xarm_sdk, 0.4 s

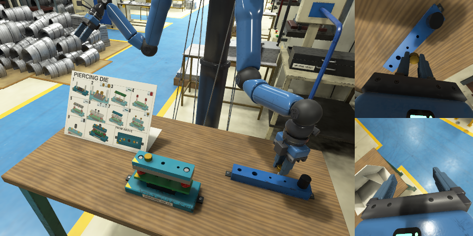R 403 -530 353, 70 -16 -69, -23 -97 0, 94. L 356 572 117, 0 0 -100, 59 81 0, 25. Base. Camera 960 608 650, -63 -52 -57, -65 76 3
right.set_servo_cartesian([403.0, -529.5, 353.2, -179.9, -46.0, -13.1])
right.set_gripper_position(850)
left.set_servo_cartesian([356.3, 571.8, 116.8, 180.0, -0.2, 143.9])
left.set_gripper_position(222)
base.move(0.0, 0.0, 0.0)

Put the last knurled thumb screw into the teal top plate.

right.set_servo_cartesian([403.3, -529.7, 353.0, -179.9, -46.0, -13.1])
left.set_servo_cartesian([418.5, 506.9, 147.5, 179.8, 0.0, 182.0])
left.set_gripper_position(0)
base.move(-0.1, 0.0, 0.0)
